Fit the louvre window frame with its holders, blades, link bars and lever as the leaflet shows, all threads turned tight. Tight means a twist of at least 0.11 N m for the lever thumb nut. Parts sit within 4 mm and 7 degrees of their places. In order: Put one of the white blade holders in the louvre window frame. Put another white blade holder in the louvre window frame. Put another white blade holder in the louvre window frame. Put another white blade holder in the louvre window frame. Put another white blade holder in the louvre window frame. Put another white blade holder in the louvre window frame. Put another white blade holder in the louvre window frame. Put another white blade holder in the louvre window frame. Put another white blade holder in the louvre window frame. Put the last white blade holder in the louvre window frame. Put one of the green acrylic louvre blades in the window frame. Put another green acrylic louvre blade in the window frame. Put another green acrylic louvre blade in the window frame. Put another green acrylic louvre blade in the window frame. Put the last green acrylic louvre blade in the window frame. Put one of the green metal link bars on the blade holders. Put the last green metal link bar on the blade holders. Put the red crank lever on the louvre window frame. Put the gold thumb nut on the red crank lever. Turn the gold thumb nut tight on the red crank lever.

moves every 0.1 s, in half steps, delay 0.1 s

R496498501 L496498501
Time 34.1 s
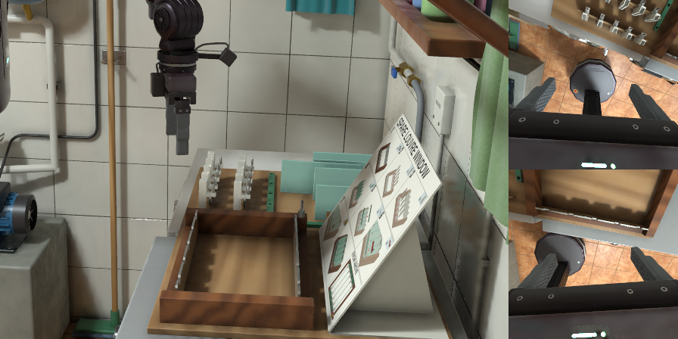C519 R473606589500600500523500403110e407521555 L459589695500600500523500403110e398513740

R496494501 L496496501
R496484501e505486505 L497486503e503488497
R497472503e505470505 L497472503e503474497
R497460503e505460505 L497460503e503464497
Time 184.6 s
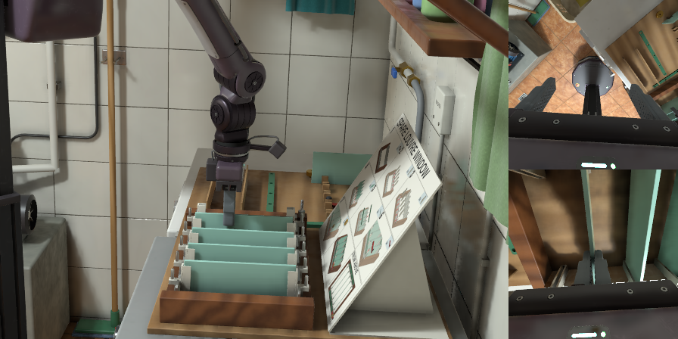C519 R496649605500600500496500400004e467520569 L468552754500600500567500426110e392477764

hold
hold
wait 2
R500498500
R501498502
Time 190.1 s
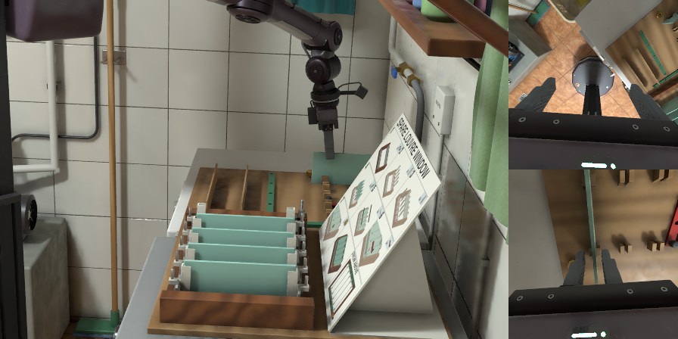C519 R555650717514599499496500400024e502549665 L468553754500600500567500426110e392477764

hold
hold
R493496498499500498476
hold
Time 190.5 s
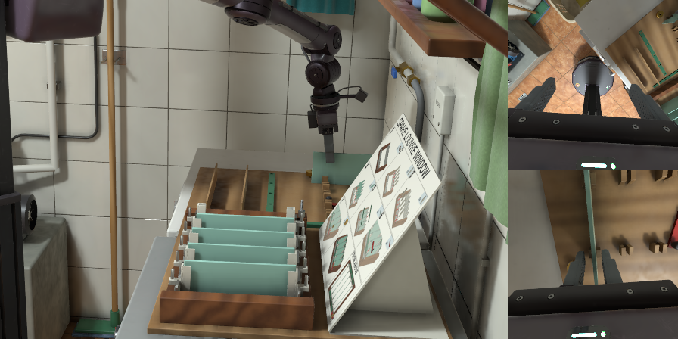C519 R555651717514599500496500400024e501550665 L467552754500600500567500426110e392477764

R495496497500500500500
hold
hold
hold
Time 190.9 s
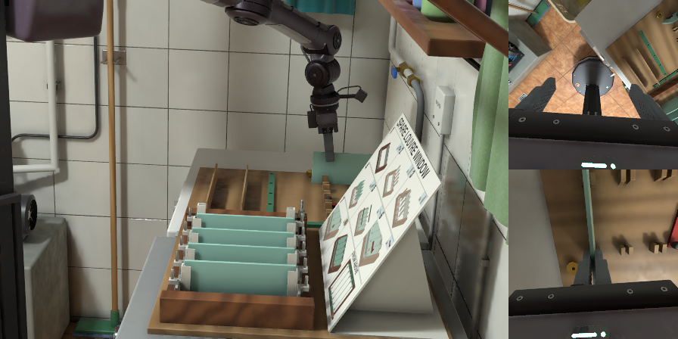C519 R555651717515599499496500400005e501550665 L468553754500600500567500426110e392477764

hold
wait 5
R493482498
R491468496
R480448489500496500500
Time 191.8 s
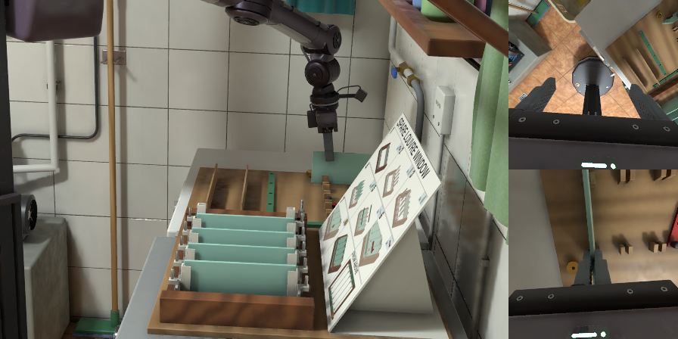C519 R555650716515599499495500400004e502550664 L468553754500600500567500426110e392477764

R461434480500488500500
R441432466500466500500
R427438460500446500500e519480403
R425446454500432500500
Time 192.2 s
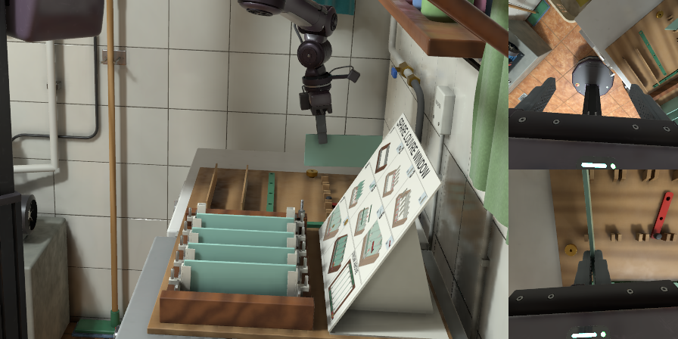C519 R548638713515599501508500400004e508542648 L468553754500600500567500426110e392477764

R432456450500420500500
R443466443500412500500
R451474435500412500500
R458482424500412500500
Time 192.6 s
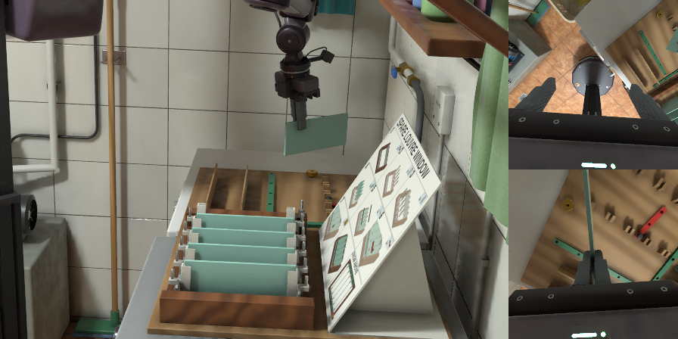C519 R534628702512599510562500422004e509538625 L467552754500600500567500426110e392476764

R465486418500412500500
R471490417500412500500
R477494415500414500500
R480496414502414499500
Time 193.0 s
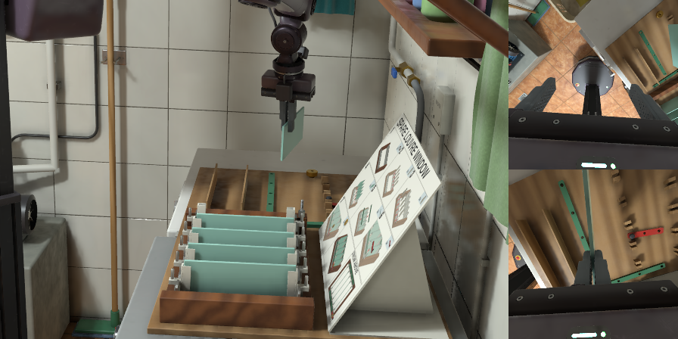C519 R526625684503599516598500478004e503534605 L468552754500600500567500426110e392476764

R482498414502412499500
R484500411500412500500
R482498412500412500500
R482498412500412500500
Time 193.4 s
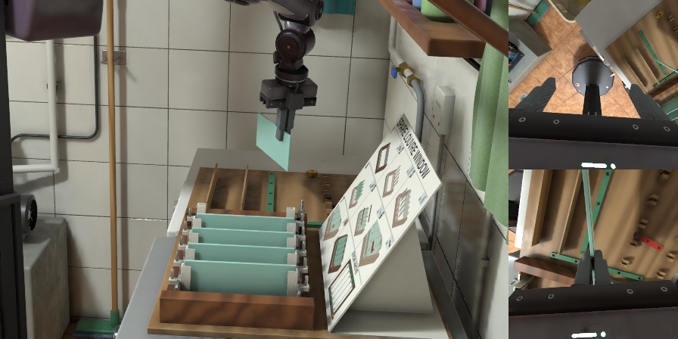C519 R523625665492598516590500543004e496531592 L468553754500600500567500426110e392476764

R484498411502412499500
R484498405500412500500
R482498397500414500500
R482504397501430502500
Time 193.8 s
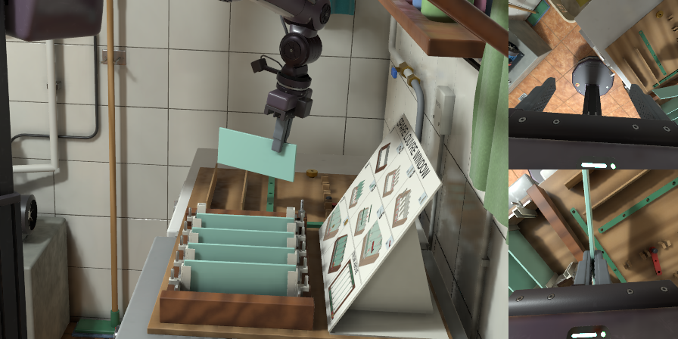C519 R519625644484598508543500590004e489529584 L468553754500600500567500426110e392477764

R483510401501452502500e466494468
R488516427500472500500e476500480
R494520462
R497516488
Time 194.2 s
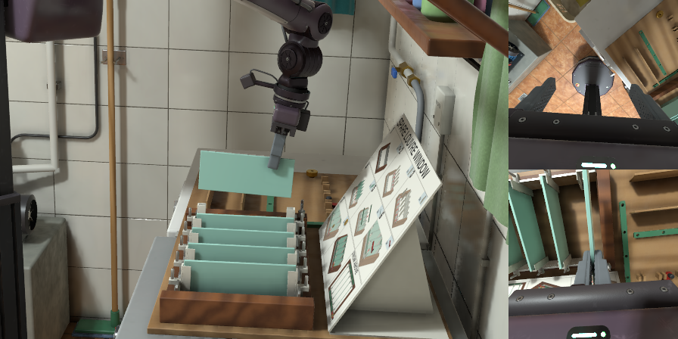C519 R516627624481598501505500600004e481527577 L467553754500600500567500426110e392477764

hold
hold
hold
hold
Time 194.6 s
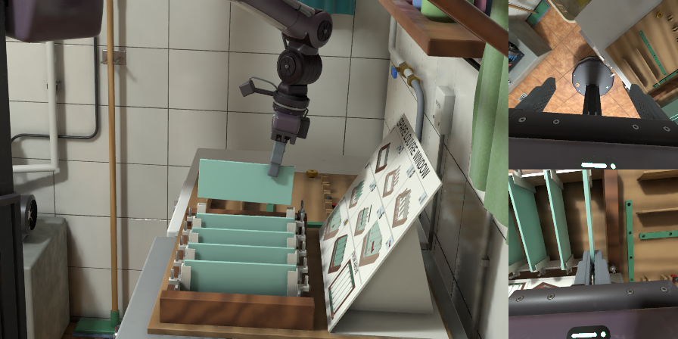C519 R516630622481598501504500600004e481527577 L468553754500600500567500426110e392477764

hold
hold
R498498501
hold
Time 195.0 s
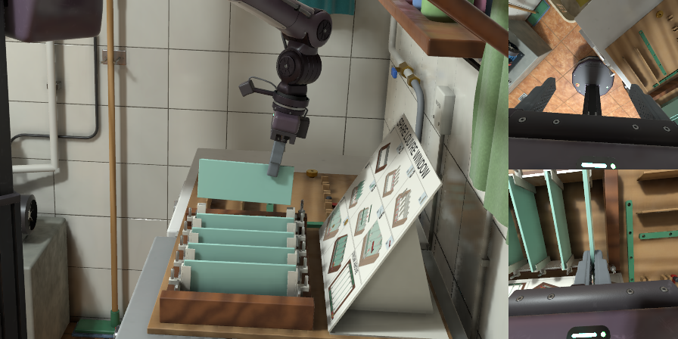C519 R516629622482598501504500600004e481527577 L467552754500600500567500426110e392477764

R498498501
R498498501
hold
R496500501
R498504501
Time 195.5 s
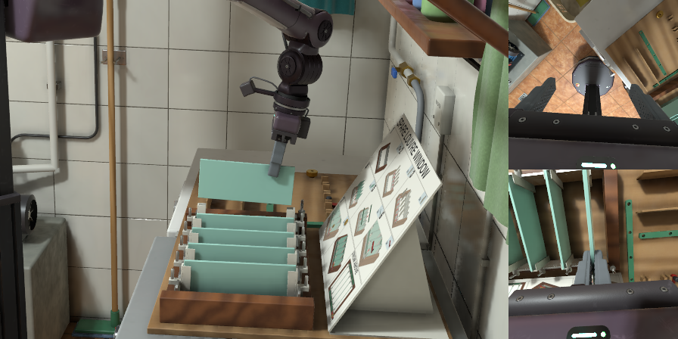C519 R517630622482598501504500600004e481527577 L468553754500600500567500426110e392477764

R500508500
R498508501
R498506501
R502504499
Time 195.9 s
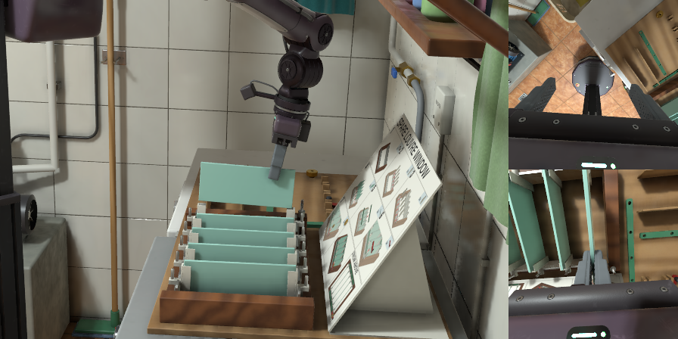C519 R517631622481598501504500600004e482528578 L468553754500600500567500426110e392477764

R504504499
R500504500
R496506501499500498500
R494514500501500496500
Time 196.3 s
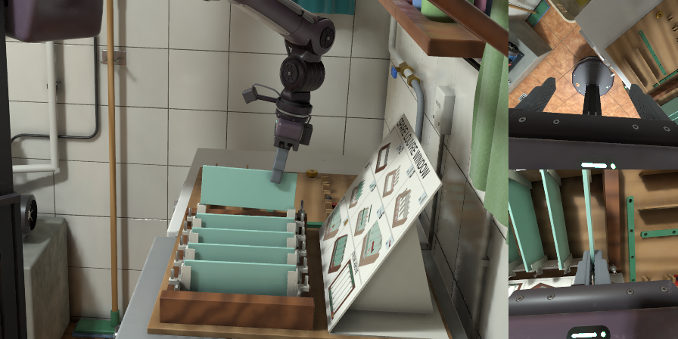C519 R518633622481598501504500600004e483528578 L468553754500600500567500426110e392477764

R492522500500500494500
R492534500
R494544500
R498548501
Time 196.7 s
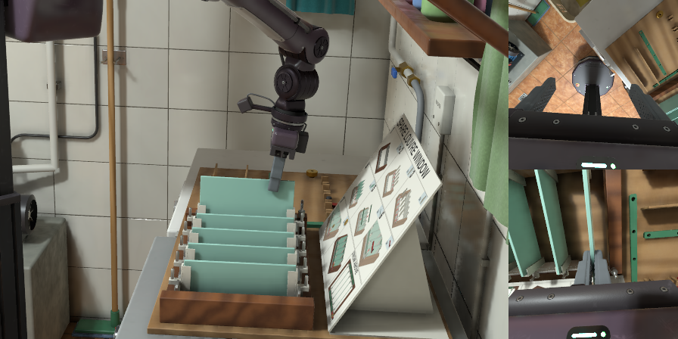C519 R517639622485599501504500600004e483528579 L467552754500600500567500426110e392477764

R498544501
R498532501499500498500
R496520499
hold
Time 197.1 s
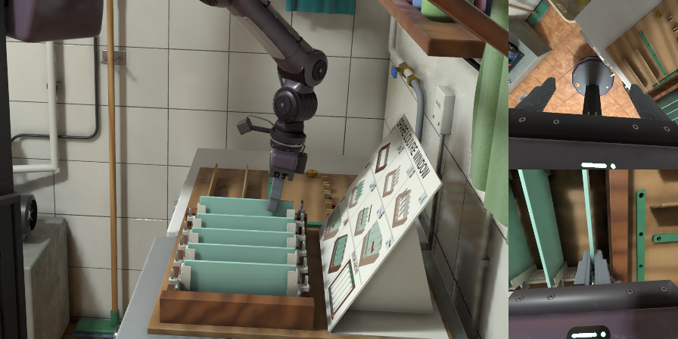C519 R517649622485599500504500600004e487531582 L468553754500600500567500426110e392477764

R496500499
hold
hold
hold
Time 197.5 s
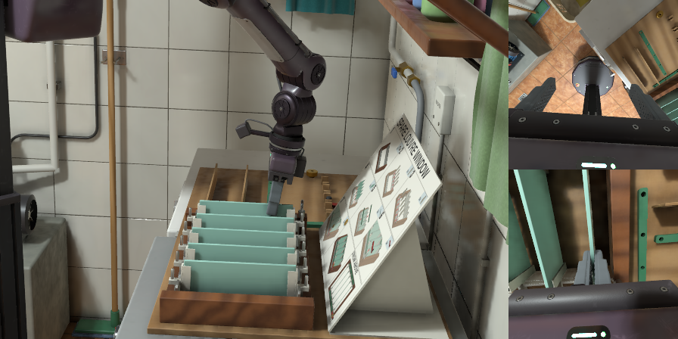C519 R517650622485599501504500600004e488531583 L467552754500600500567500426110e392477764

R498498501500500500520
hold
hold
hold
hold
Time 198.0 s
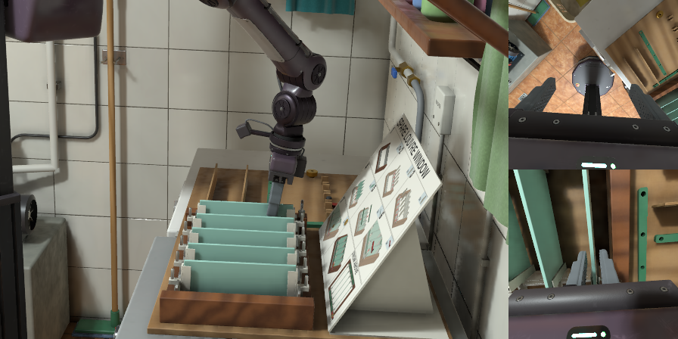C519 R517650622485599501504500600024e488531583 L468553754500600500567500426110e392477764

hold
hold
R496490499
R496478499
